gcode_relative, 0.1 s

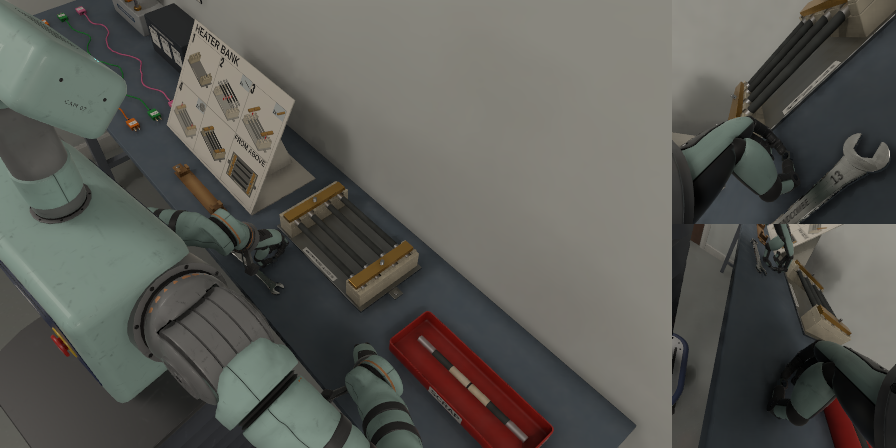R 260 -252 -3, 0 0 -100, 74 67 0, 4, tips 14 26 90, 15 50 91, 5 36 62. L 335 73 -4, 0 0 -100, -100 2 0, 3, tips 15 -28 89, 15 -50 90, 5 -37 54. Base. Camera -108 -540 1011, 46 44 -77, 68 -74 -1

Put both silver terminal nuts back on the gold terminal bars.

T1 G91 G1 X0.0 Y0.0 Z0.0 A0.0 B0.0 C0.0 S0.0
T1 M100 (thumb) 0.4 2.6 -1.1
T1 M100 (index) 0.5 -2.1 -1.1
T1 M100 (middle) 0.0 0.0 -1.0
T2 G91 G1 X0.0 Y0.0 Z0.0 A0.0 B0.0 C0.0 S0.2
